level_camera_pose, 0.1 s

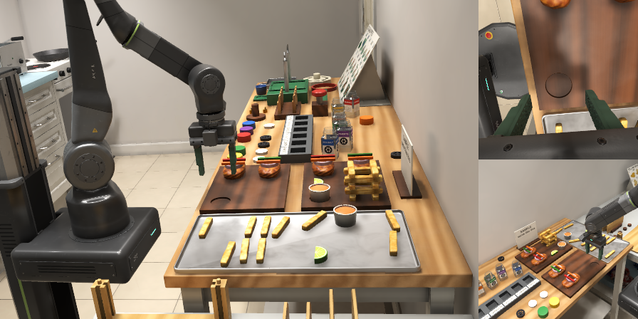R -100 481 1269, 1 100 0, 99 0 -15, 70. Base. Camera 580, -3 34 94, 100 9 0
R475620567501600500599500485070 B500500500

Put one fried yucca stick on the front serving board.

R472622554500600500599500484070
